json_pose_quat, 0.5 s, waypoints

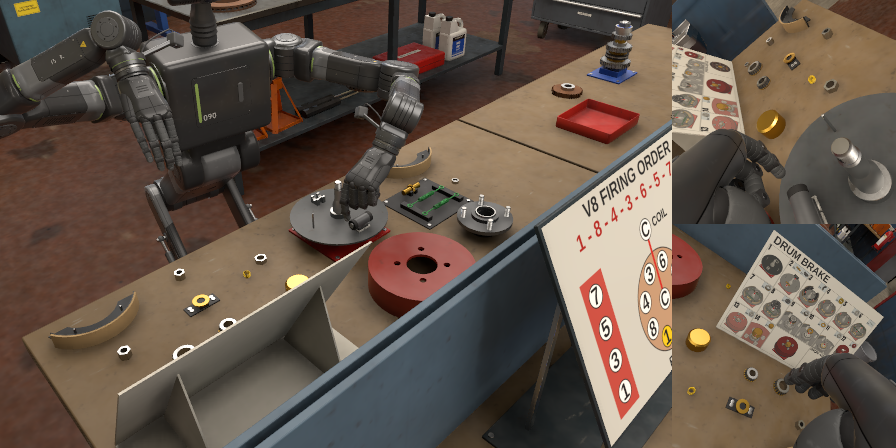R 418 -260 1112, -1 0 -100, 100 -3 -1, 96, tips 15 -12 123, 21 106 124, 4 106 125, -13 107 122, -28 104 102. L 574 88 922, -1 -1 -100, -17 99 -1, 43, tips 15 -7 124, 15 -87 126, 6 -43 74, -10 -40 65, -21 -39 59. Base. Camera 1436 -537 1639, -68 44 -58, 56 83 -3
{"right": {"position": [0.418, -0.260, 1.112], "rotation": [0.001, -0.716, -0.698, 0.002], "gripper": 0.096, "thumb": [0.015, -0.012, 0.123], "index": [0.021, 0.106, 0.124], "middle": [0.004, 0.106, 0.125], "ring": [-0.013, 0.107, 0.122], "little": [-0.028, 0.104, 0.102]}, "left": {"position": [0.574, 0.088, 0.922], "rotation": [0.006, 0.085, -0.996, 0.004], "gripper": 0.043, "thumb": [0.015, -0.007, 0.124], "index": [0.015, -0.087, 0.126], "middle": [0.006, -0.043, 0.074], "ring": [-0.010, -0.040, 0.065], "little": [-0.021, -0.039, 0.059]}, "base": [0.000, 0.000, 0.000]}

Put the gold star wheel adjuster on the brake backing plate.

{"right": {"position": [0.417, -0.261, 1.112]}, "left": {"position": [0.555, 0.133, 0.932], "gripper": 0.047, "thumb": [0.015, -0.004, 0.124], "index": [0.015, -0.090, 0.126]}}
